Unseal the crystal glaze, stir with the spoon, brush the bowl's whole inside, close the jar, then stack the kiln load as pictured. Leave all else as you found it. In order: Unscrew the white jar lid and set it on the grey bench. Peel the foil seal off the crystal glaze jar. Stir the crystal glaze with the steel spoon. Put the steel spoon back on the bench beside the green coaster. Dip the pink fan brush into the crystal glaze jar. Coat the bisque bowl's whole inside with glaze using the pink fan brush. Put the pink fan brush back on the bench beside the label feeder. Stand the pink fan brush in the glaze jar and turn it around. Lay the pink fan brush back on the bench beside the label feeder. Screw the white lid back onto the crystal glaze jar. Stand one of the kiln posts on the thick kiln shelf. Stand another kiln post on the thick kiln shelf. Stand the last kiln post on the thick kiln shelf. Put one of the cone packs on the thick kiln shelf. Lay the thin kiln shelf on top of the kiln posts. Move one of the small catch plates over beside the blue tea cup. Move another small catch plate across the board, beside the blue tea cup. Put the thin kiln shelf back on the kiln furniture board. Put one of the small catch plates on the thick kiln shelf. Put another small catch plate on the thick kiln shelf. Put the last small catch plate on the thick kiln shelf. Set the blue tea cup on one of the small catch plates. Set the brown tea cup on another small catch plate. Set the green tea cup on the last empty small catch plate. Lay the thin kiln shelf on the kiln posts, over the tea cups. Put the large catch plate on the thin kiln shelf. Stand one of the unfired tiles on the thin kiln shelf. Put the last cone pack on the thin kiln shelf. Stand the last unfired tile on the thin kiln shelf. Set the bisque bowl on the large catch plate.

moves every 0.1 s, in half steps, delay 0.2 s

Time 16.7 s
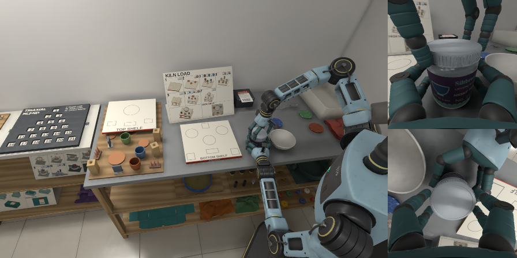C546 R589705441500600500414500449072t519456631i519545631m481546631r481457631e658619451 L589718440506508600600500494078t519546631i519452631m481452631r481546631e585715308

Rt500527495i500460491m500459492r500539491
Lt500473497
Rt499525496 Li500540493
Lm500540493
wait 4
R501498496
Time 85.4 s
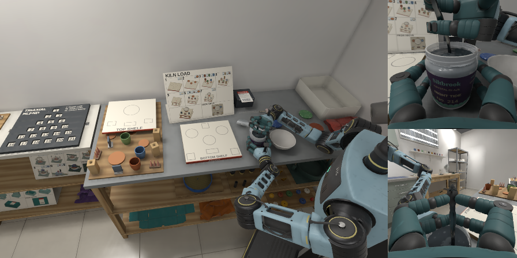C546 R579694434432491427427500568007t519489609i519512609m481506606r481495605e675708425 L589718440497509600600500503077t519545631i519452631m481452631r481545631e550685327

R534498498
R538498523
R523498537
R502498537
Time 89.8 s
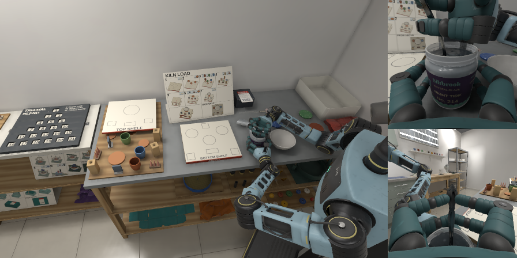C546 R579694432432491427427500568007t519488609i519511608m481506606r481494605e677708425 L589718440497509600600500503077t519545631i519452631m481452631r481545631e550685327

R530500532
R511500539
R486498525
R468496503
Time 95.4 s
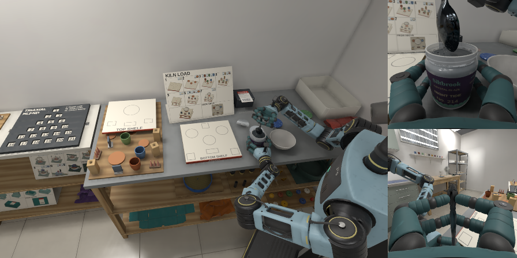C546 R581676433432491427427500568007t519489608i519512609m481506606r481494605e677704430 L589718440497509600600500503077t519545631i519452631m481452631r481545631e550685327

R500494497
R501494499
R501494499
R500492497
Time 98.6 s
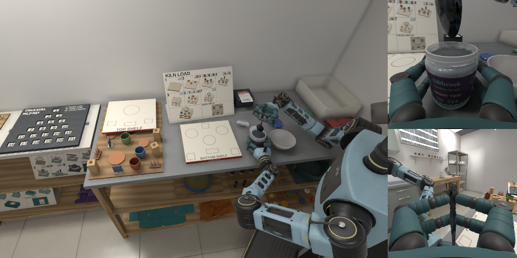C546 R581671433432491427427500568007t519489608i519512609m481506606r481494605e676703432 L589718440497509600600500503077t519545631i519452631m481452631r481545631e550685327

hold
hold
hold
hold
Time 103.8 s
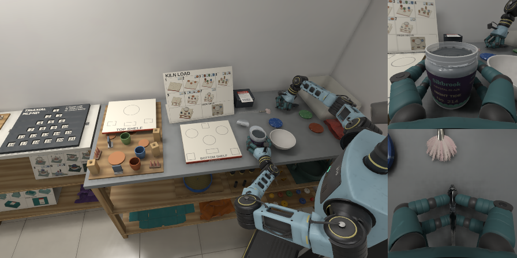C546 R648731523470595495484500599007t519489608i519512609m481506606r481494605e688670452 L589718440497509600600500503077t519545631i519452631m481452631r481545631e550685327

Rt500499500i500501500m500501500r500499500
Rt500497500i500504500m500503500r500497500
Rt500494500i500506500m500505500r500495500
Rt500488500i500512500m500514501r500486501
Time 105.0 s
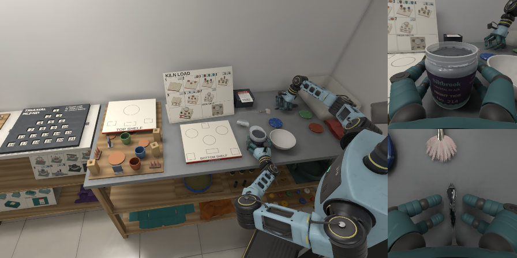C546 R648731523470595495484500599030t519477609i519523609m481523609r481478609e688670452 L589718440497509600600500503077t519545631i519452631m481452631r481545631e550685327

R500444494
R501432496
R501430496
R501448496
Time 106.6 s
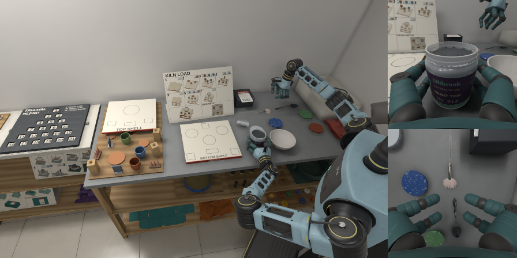C546 R627703516484599497486500599037t519473611i519526611m481526611r481473611e676665457 L589718440497509600600500503077t519545631i519452631m481452631r481545631e550685327

R396558466503502481500
R418574472503502484500
R451558480504500490500
R480530490
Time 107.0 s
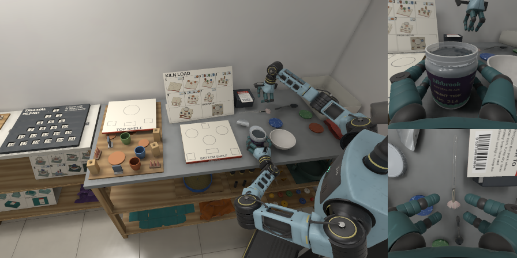C546 R605711510498600499487500599037t519473611i519527611m481527611r481473611e659668456 L589718440497509600600500503077t519545631i519452631m481452631r481545631e550685327

hold
R503500497500500500500
hold
Ri500501501
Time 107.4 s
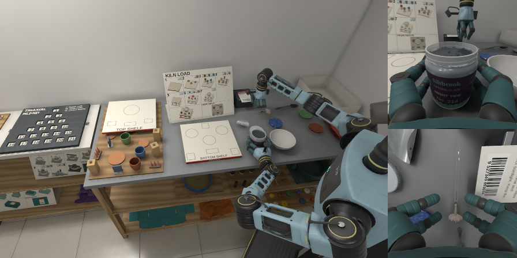C546 R602715509500600500487500599037t519473611i519526611m481527611r481473611e656669455 L589718440497509600600500503077t519545631i519452631m481452631r481545631e550685327

R504500498
R526502504500502500500
R546508509499506501500e530510500
R547526507e530518497
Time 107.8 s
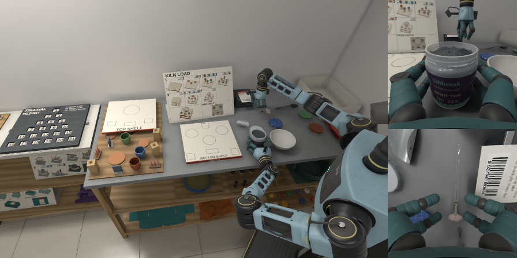C546 R602715509500600500487500599036t519473611i519526611m481527611r481473611e657669456 L589718440497509600600500503077t519545631i519452631m481452631r481545631e550685327

R533548505
R514558499
R505558497
R503554497
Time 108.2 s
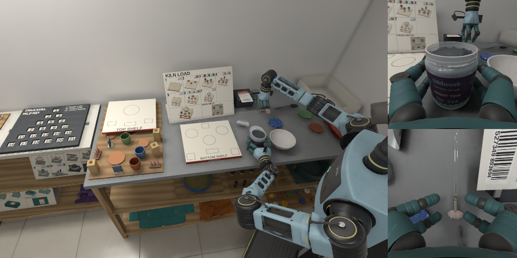C546 R609722511499600500490500599038t519473611i519527611m481527611r481473611e662673455 L589718440497509600600500503077t519545631i519452631m481452631r481545631e550685327

R503558500
R504562504i500499499
R500548508i500499499
R502526504
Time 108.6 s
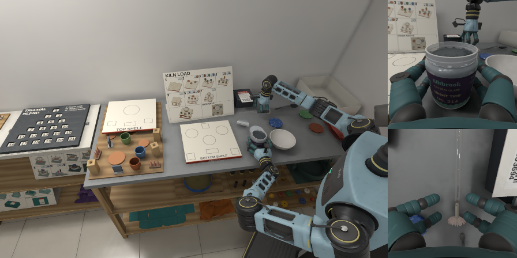C546 R609729510498600503489497599038t519473611i519527612m481527611r481473611e663676454 L589718439497508600600500503077t519545631i519452631m481452631r481545631e550685327

R503512500i500500499
R503508500r500499501
hold
Rt500499501
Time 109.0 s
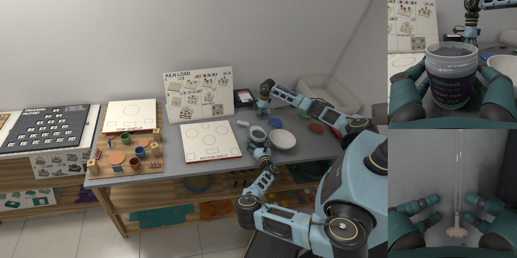C546 R609732511499600502489498599037t519474611i519527611m481527611r481474610e662676454 L589718440497509600600500503077t519545631i519452631m481452631r481545631e550685327

Rt500503499i500497498m500497498r500503499
Rr500504499
Ri500496499
Rt500504499i500495499m500497499r500505499
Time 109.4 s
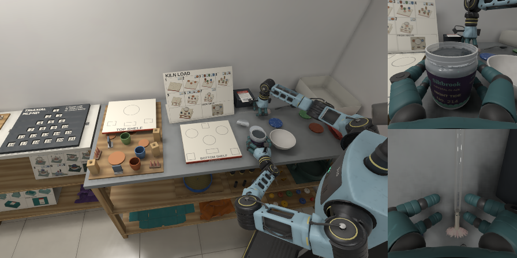C546 R609733511499600502489498599035t519475610i519525610m481526610r481475610e661676454 L589718440497509600600500503077t519545631i519452631m481452631r481545631e550685327

Rt500505500i500495500m500495500r500505500
Rt500505500i500495500m500495500r500505500
Rt500505500i500495500m500495500r500504500
Rt500505500i500495500m500495500r500504500
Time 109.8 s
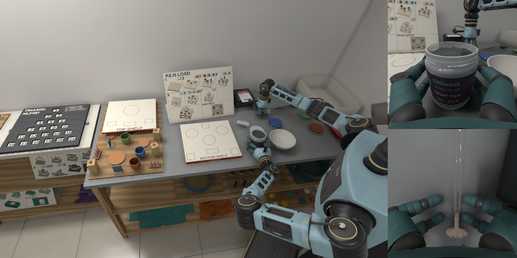C546 R609733511499600500489499599023t519481609i519520609m481521609r481481609e661676454 L589718440497509600600500503077t519545631i519452631m481452631r481545631e550685327

Rt500505500i500495500r500504500
Rt500504501i500496501m500496501r500504501
Rt500504501i500496501m500496501r500504501
Rt500504501i500496501m500496501r500504501
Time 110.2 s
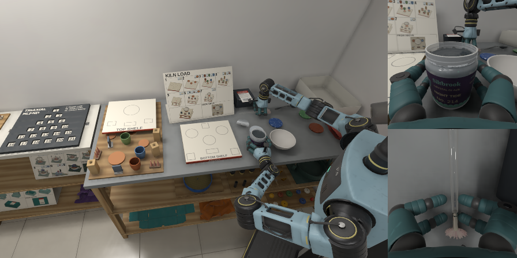C546 R609733511500600500490500599013t519486608i519515608m481516608r481485608e660676454 L589718440497509600600500503077t519545631i519452631m481452631r481545631e550685327

Rt500505500i500495500m500496500r500504500
Rt500500501i500500501m500495500r500505500
Rt500499500i500501500m500500501r500502500
Rt500504497i500494496m500495496r500505496
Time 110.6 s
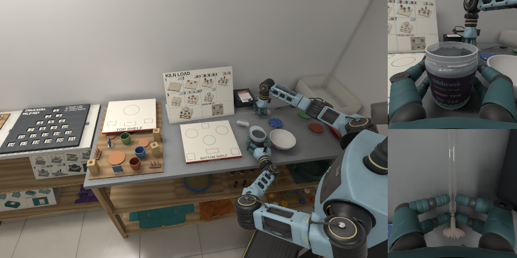C546 R609733511499600500490500599005t519490609i519511609m481512609r481489609e660676454 L589718440497509600600500503077t519545631i519452631m481452631r481545631e550685327

Rt500508493i500487490m500489491r500511491
Rt500511491i500483486m500485487r500515487
Rt500510493i500485488m500486489
R501492496t500509494i500486489r500513490
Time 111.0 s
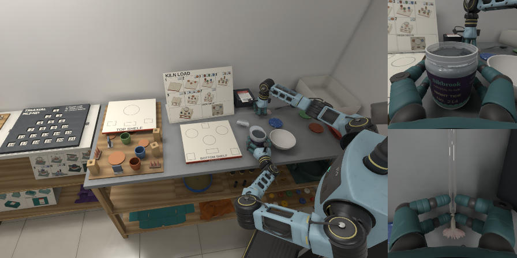C546 R609733511500600500490500599002t519491607i519510607m481510607r481491607e660676454 L589718440497509600600500503077t519545631i519452631m481452631r481545631e550685327

R501484496t500507496i500488492m500490493r500510493
R500476497t500506497i500491494m500491495r500508494
R501470499t500506496i500490493m500491494r500509493
R500458497
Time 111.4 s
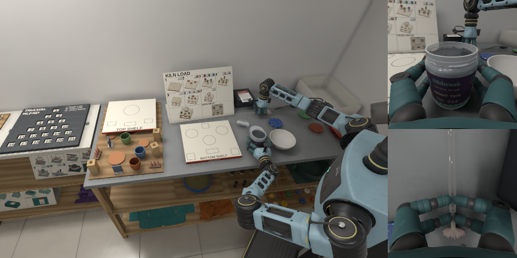C546 R609732511500600500490500599000t519492607i519509607m481509607r481492607e661675454 L589718440497509600600500503077t519545631i519452631m481452631r481545631e550685327

R501452496t500507495i500488491m500490492r500510492
R501462496
Rt500508494i500488490m500489491r500511491
R501492499
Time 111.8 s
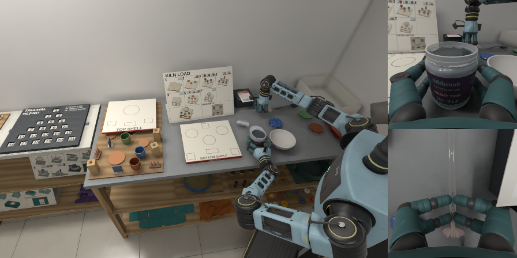C546 R609724511500600500490500599000t519492607i519509608m481509607r481492607e662673455 L589718440497509600600500503077t519545631i519452631m481452631r481545631e550685327

Ri500487489m500488490r500512490
hold
R501494496
R501476496
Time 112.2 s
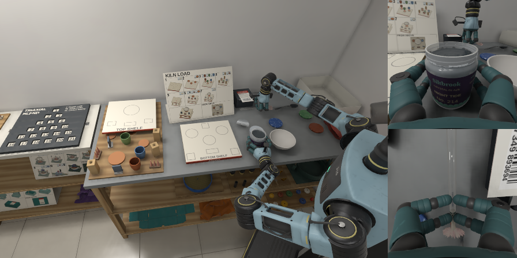C546 R609724511500600500490500599000t519492607i519509607m481509607r481492607e662673455 L589718440497509600600500503077t519545631i519452631m481452631r481545631e550685327

R501456493
R498436482
R494428468
R492430452
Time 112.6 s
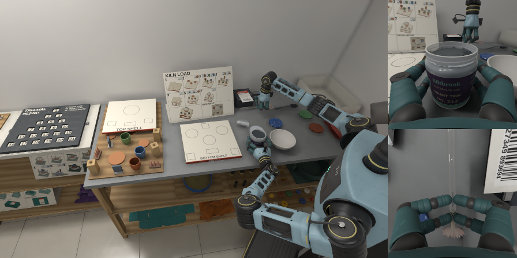C546 R609719511500600500490500599000t519492607i519509607m481509607r481492607e663671456 L589718440497509600600500503077t519545631i519452631m481452631r481545631e550685327

R491436441
R489446434
R487454427e524486503
R487462421e527476506
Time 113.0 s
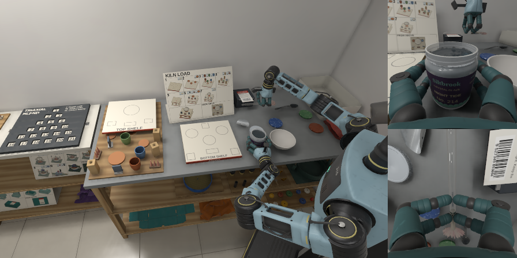C546 R608707502499600501490499599000t519492607i519509607m481509607r481492607e667669456 L589718440497509600600500503077t519545631i519452631m481452631r481545631e550685327

R486466417e524472506
R486470417e519478503
R485476414e513480504
R485480414e509486502
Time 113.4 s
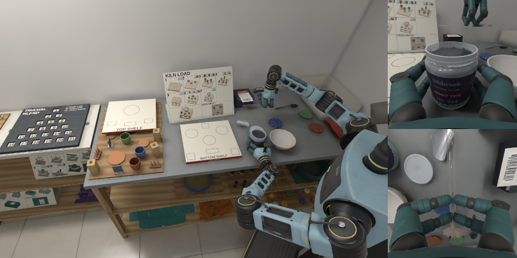C546 R605699487500600501489499599000t519492607i519509607m481509607r481492607e672665457 L589718440497509600600500503077t519545631i519452631m481452631r481545631e550685327

R484484413e503488503
R484486413e500488503
R484488413
R485492412
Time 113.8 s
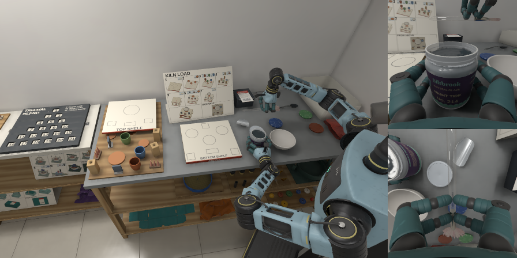C546 R602696474500600501490499599000t519492607i519509608m481509607r481492607e674662457 L589718440497509600600500503077t519545631i519452631m481452631r481545631e550685327

R482494412e486502501
R482498412e482496502
R482500412
R485506412
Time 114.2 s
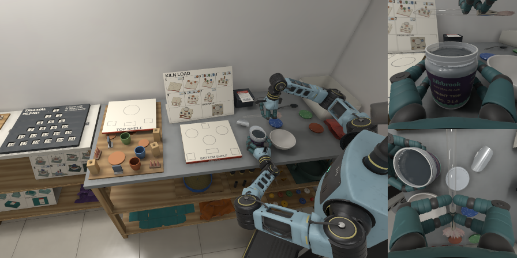C546 R599695457500600501490499599000t519492607i519509608m481509607r481492607e672662458 L589718440497509600600500503077t519545631i519452631m481452631r481545631e550685327

R486510417e475496501
R491510444
R496504472
hold
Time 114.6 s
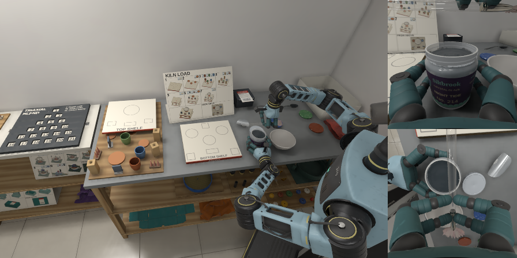C546 R596697444500600500490500599000t519492607i519509608m481509607r481492607e669661458 L589718440497509600600500503077t519545631i519452631m481452631r481545631e550685327

hold
hold
R498518496
R500536494
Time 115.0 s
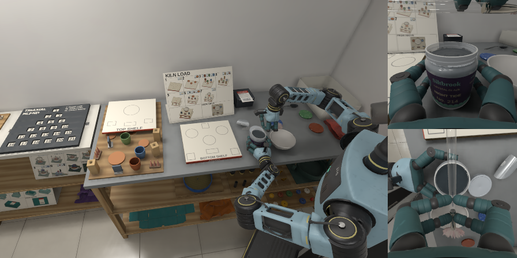C546 R596697442500600500490500599000t519492607i519509608m481509607r481492607e668661458 L589718440497509600600500503077t519545631i519452631m481452631r481545631e550685327

R500542494
R503538494
R501530496
R501524496
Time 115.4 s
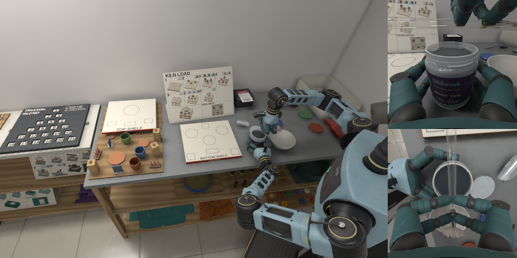C546 R596704442500600499490500599000t519492607i519509608m481509607r481492607e669663458 L589718440497509600600500503077t519545631i519452631m481452631r481545631e550685327

R500514497
hold
hold
hold
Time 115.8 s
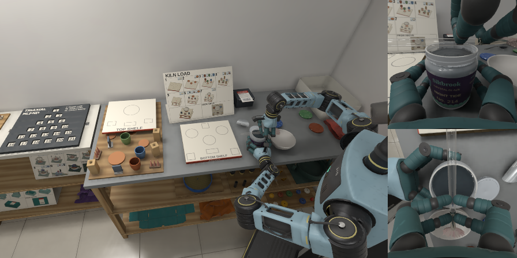C546 R596707442500600500490500599000t519492607i519509608m481509607r481492607e670664457 L589718440497509600600500503077t519545631i519452631m481452631r481545631e550685327

Rt500506495i500489491m500491492r500509493
Rt500502499i500496498m500497498r500503498
Rt500499500i500501500m500501500r500499500
Rt500497500i500503500m500503500r500497500
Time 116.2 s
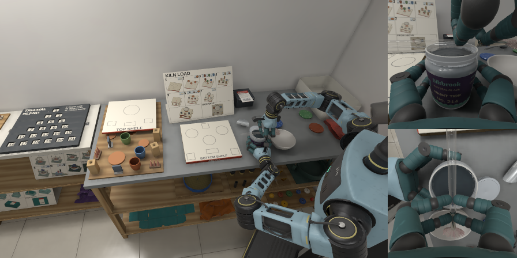C546 R596707442500600500490500599000t519492607i519509608m481509607r481492607e670664457 L589718440497509600600500503077t519545631i519452631m481452631r481545631e550685327

Rt500495500i500506500m500505500r500495500
Rt500488501i500511501m500512501r500488501
Rt500490501m500509501r500490501
Ri500506501m500506501r500493501
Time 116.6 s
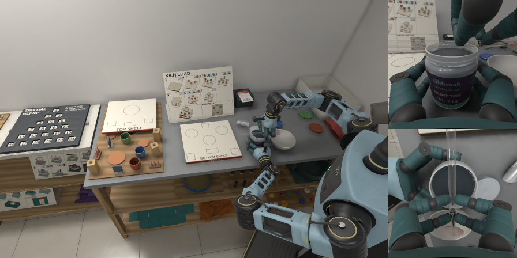C546 R596707442500600500490500599011t519486608i519514608m481514607r481487607e670664457 L589718440497509600600500503077t519545631i519452631m481452631r481545631e550685327

Rm500502501r500497501
hold
R500498497
R493496496
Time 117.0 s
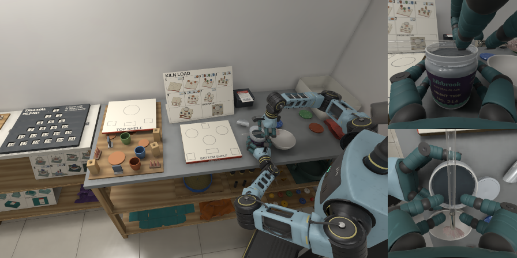C546 R596707442500600500490500599024t519480609i519520609m481520608r481480608e670664457 L589718440497509600600500503077t519545631i519452631m481452631r481545631e550685327

R486492495
R477494496
R473496494
R473500494
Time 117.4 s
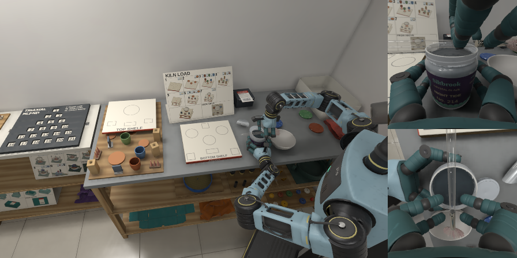C546 R594707441500600499490501599024t519479609i519520609m481520609r481480609e667665457 L589718440497509600600500503077t519545631i519452631m481452631r481545631e550685327

R474504496
R483510495
R490512496
hold
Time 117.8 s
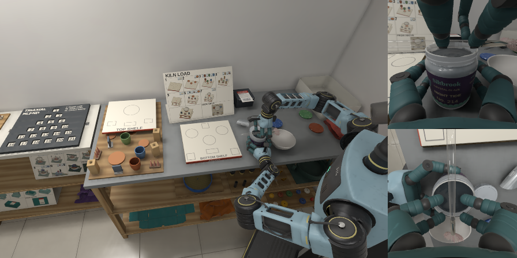C546 R589707441500600499490501599024t519479609i519520609m481520609r481480609e663666457 L589718440497509600600500503077t519545631i519452631m481452631r481545631e550685327

R500504497
Rt500500501
hold
hold
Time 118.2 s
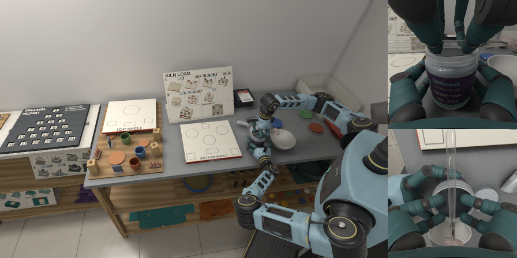C546 R589709441500600499490501599024t519480608i519520609m481520609r481480609e662666457 L589718440497509600600500503077t519545631i519452631m481452631r481545631e550685327

Rt500504501i500495500m500495500r500505500
hold
Rt500504500m500495500
Rt500505500i500495500m500495500r500505500
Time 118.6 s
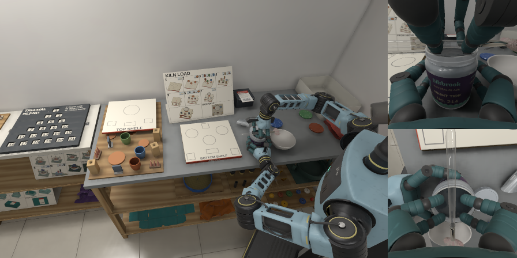C546 R589709441500600499490501599018t519483609i519517609m481517609r481483609e662667457 L589718440497509600600500503077t519545631i519452631m481452631r481545631e550685327

Rt500505500i500495500m500495500r500505500
Rt500505500i500495500m500495500r500505500
Rt500505500i500495500m500495500r500505500
Rt500500499i500499500m500499500r500501500
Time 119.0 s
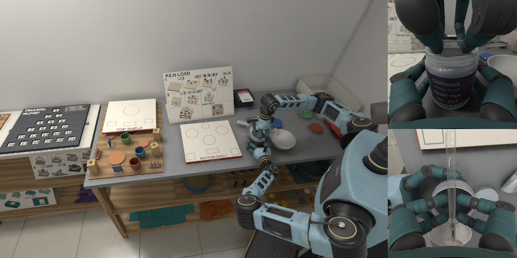C546 R589709441500600499490500599009t519488609i519512609m481513609r481487609e662667457 L589718440497509600600500503077t519545631i519452631m481452631r481545631e550685327

Rt500502498i500496497m500496497r500504497
Rt500505495i500492493m500492493r500508493
Rt500507495i500489492m500490492r500510492
Ri500490493
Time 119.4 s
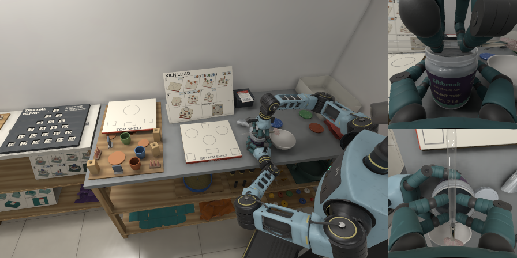C546 R589709441500600500490500599006t519489609i519511609m481511609r481489609e662667457 L589718440497509600600500503077t519545631i519452631m481452631r481545631e550685327

R500494497
R500484497i500491494r500508494
R500476497
R501468499
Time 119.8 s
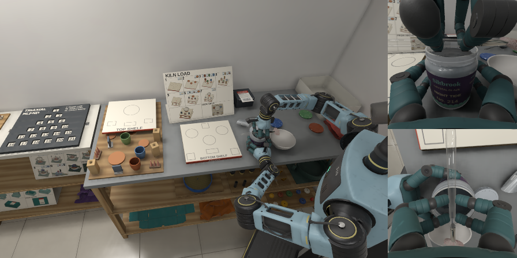C546 R589708441500600500490500599005t519489608i519510608m481510608r481490608e662666457 L589718440497509600600500503077t519545631i519452631m481452631r481545631e550685327

R501458499
R501448499
R500454497e493478505
R501470496
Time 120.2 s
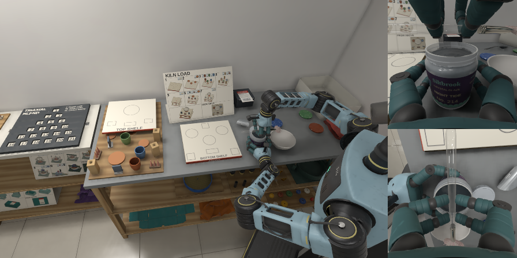C546 R589702441499600500490500599005t519490608i519510608m481510608r481490608e661664457 L589718440497509600600500503077t519545631i519452631m481452631r481545631e550685327

hold
hold
hold
Lt500479498i500533496m500533496r500469495
